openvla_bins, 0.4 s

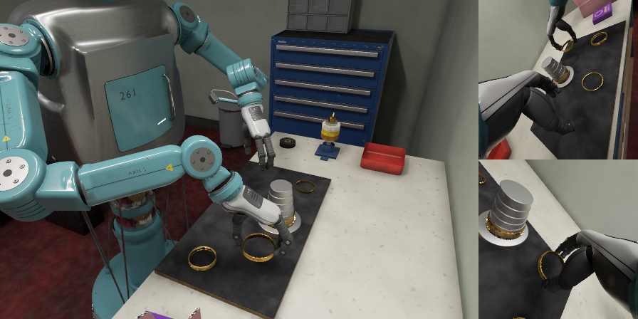R 39 166 649, 0 86 51, 97 11 -19, 63, tips 15 7 125, 21 85 126, 4 84 126. L 44 -4 873, 2 86 51, -44 -45 78, 70, tips 15 -4 124, 21 -89 125, 4 -90 125. Base. Camera 541, -2 -86 -50

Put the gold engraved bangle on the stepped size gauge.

144 65 138 130 117 132 126 128 128 128 128 128 128 128 128 128 128 128 128 128 128 128 187 128 128 128 128 128 128 128 128 128 128 128 128
